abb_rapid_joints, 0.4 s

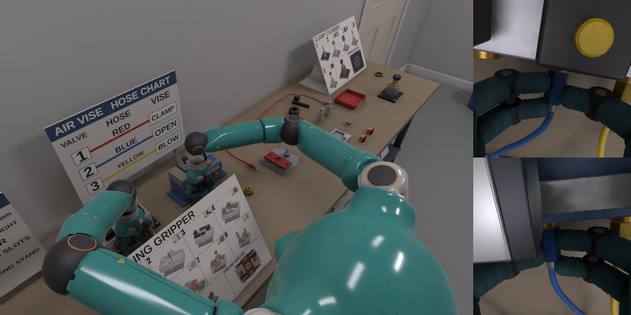R joints 94 40 -69 79 -97 87 -29, 560 -83 41, 4 1 -100, -5 -100 -1, 6, tips 0 -13 130, 12 11 131, -12 9 130. L joints 118 52 -114 85 -71 60 -34, 564 177 41, 7 1 -100, 12 -99 0, 6, tips 0 14 131, 12 -10 131, -12 -9 131. Torso joints 447. Base. Camera -29 376 884, 50 -55 -67, -74 -67 -1
T_ROB_R: MoveAbsJ [93.7,40.0,-69.1,78.7,-97.3,87.5,-29.3], vmax, fine, tool0;
T_ROB_R: g_MoveTo 5.6;
T_ROB_R: Set_thumb [0.0,-13.1,129.7];
T_ROB_R: Set_index [11.5,10.8,130.7];
T_ROB_R: Set_middle [-11.5,8.5,130.3];
T_ROB_L: MoveAbsJ [117.9,52.1,-113.6,85.5,-70.9,59.6,-33.6], vmax, fine, tool0;
T_ROB_L: g_MoveTo 6.0;
T_ROB_L: Set_thumb [0.0,13.8,130.7];
T_ROB_L: Set_index [11.5,-9.6,130.9];
T_ROB_L: Set_middle [-11.5,-9.1,131.3];
Set_torso [446.8];
Set_base [0.0,0.0,0.0];

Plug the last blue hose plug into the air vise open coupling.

T_ROB_R: MoveAbsJ [93.7,40.2,-69.2,79.3,-97.2,87.8,-28.8], vmax, fine, tool0;
T_ROB_R: g_MoveTo 0.0;
T_ROB_R: Set_thumb [0.0,6.4,115.6];
T_ROB_R: Set_index [11.5,-6.8,120.6];
T_ROB_R: Set_middle [-11.5,-7.2,120.0];
T_ROB_L: MoveAbsJ [118.2,52.4,-113.7,86.2,-71.2,59.4,-33.0], vmax, fine, tool0;
T_ROB_L: g_MoveTo 0.0;
T_ROB_L: Set_thumb [0.0,-7.3,114.7];
T_ROB_L: Set_index [11.5,7.8,120.3];
T_ROB_L: Set_middle [-11.5,8.6,120.2];
Set_base [-0.4,0.0,0.0];
